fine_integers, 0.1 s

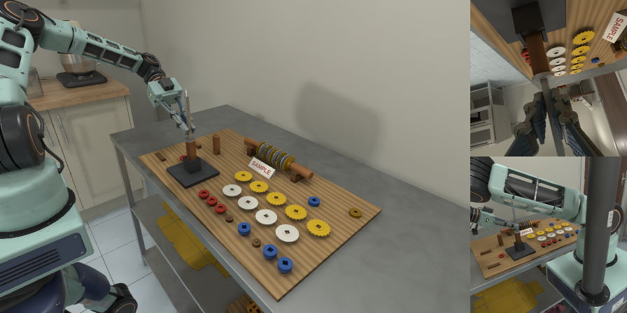R 445 131 176, 1 -87 -50, 100 1 0, 9. Base. Camera 92 -548 510, 54 68 -50, 79 -62 1
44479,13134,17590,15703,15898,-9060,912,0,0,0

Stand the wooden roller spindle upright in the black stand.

44481,13151,17097,15708,15876,-9036,0,-6,-4,0
